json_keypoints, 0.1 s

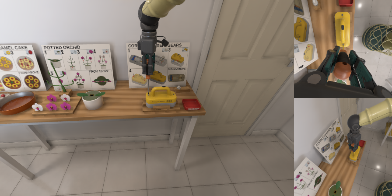R 718 97 241, 0 1 -100, -100 10 0, 30. Camera 136 13 514, 78 12 -61, 16 -99 0
{"arm": {"points": [717.9, 95.7, 360.9, 743.0, 94.1, 241.0, 693.3, 98.9, 240.9]}}

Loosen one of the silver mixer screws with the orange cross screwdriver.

{"arm": {"points": [718.3, 95.6, 354.7, 738.9, 97.4, 234.8, 697.8, 95.3, 234.7]}}
